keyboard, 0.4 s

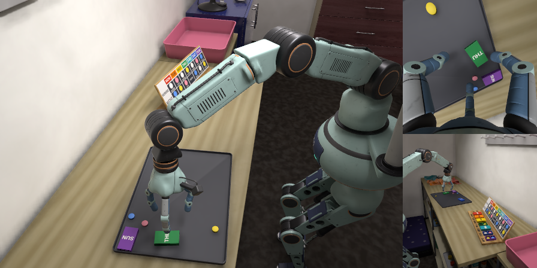R -82 665 464, 1 98 -21, -88 -9 -46, 86, tips 0 -51 147, 44 25 147, -44 25 147. Base. Camera 741, 0 64 77, 100 0 0

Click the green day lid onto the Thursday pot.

> a6 f16 s44 k1 q3 j1
